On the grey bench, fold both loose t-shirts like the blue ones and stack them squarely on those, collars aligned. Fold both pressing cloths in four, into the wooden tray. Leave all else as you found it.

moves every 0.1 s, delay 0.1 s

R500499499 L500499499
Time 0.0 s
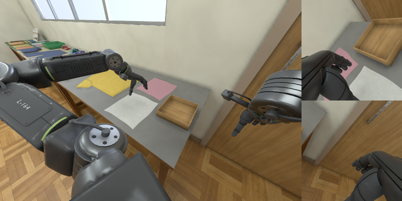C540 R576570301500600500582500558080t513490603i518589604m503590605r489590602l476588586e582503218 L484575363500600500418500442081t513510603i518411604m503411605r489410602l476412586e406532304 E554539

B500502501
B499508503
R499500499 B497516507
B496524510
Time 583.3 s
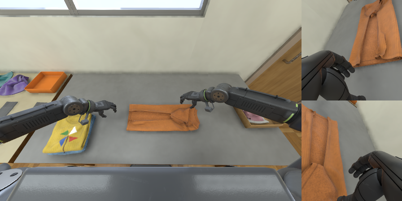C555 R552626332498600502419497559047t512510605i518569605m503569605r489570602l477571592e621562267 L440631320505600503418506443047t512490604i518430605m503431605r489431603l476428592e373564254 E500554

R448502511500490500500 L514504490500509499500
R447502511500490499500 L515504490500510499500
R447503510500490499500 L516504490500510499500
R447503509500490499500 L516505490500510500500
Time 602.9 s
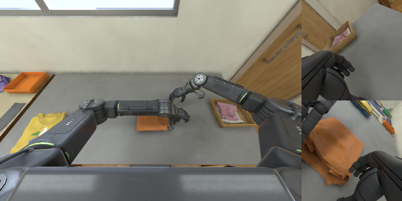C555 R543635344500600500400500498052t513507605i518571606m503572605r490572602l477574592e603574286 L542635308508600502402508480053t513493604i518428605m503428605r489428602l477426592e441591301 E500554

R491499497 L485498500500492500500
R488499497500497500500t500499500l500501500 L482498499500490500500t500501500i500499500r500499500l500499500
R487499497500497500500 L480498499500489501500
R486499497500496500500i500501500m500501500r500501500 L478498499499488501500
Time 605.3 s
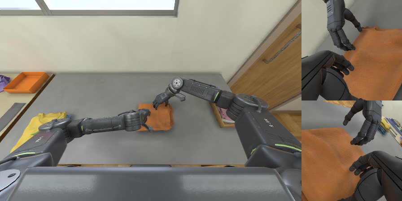C555 R517643339500600500405500470059t513504605i518575606m503575605r489576602l477577591e587580296 L492640314501600500466500406059t513497605i518425605m503425605r489425602l477424591e408598283 E500554

R500510499 L498517500
R500508499 L499517499
R500505499 L500512498
hold
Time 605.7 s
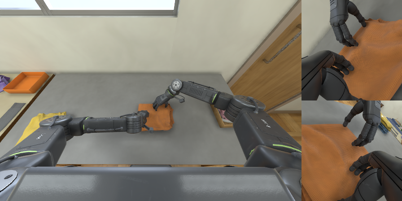C555 R517646339500600500405500470059t513504605i518575606m503575605r489576602l477577591e586582296 L491645314500600500472500404060t513497605i518425605m503424605r489425602l477424591e409596284 E500554

L500502499
R500500499
hold
hold
hold
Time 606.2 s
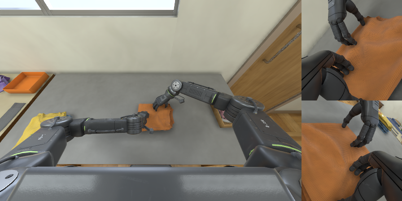C555 R517647339500600500405500470059t513504605i518575606m503575605r489576602l477577591e586582296 L491647314500600500472500404060t513497605i518425605m503424605r489425602l477424591e409597284 E500554

R500500499 L500500500
R500501499 L501502500
R500503499 L501503501
R500504499 L501504501
R500505499 L500505501
R500505499i499500500 L501506502
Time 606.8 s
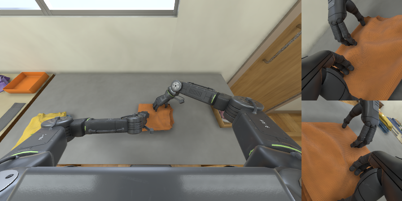C555 R517648339500600500405500470059t513504605i518575606m503575605r489576602l477577591e586583296 L491648315500600500472500404060t513497605i518425605m503424605r489425602l477424591e409597284 E500554

R500505499 L501506502
R500505499i499500499 L501505502
R500505499t500499500 L500505501
L500504501
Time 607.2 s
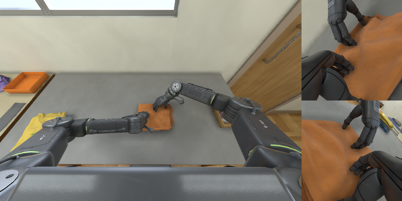C555 R517650339500600500405500470059t513504605i517576605m503575605r489576602l477577591e585584296 L492650316500600500471500404060t513497604i518425605m503424605r489425602l477424591e410598284 E500554

Li499499500
R500502499
Ri500500501
Lm500500501
hold
